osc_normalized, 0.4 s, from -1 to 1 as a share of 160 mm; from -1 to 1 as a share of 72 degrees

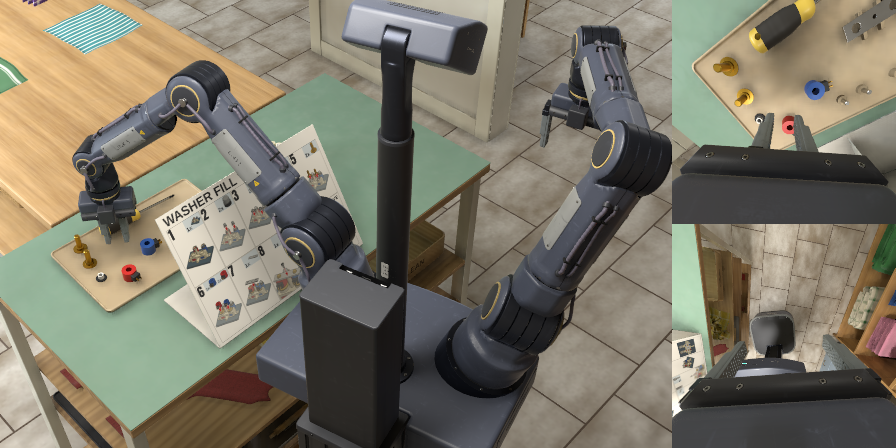R 418 -152 364, 0 0 -100, 0 -100 0, 110. L 1 687 91, 0 -1 -100, 61 -79 1, 28. Base. Camera -909 -441 1383, 62 39 -68, 51 -86 -2

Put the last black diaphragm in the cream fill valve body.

[-0.004, 0.002, 0.001, 0.000, 0.000, 0.000, -1.00, -0.330, 0.070, -0.111, 0.007, 0.003, 0.038, 0.49, 0.000, 0.000, 0.000]
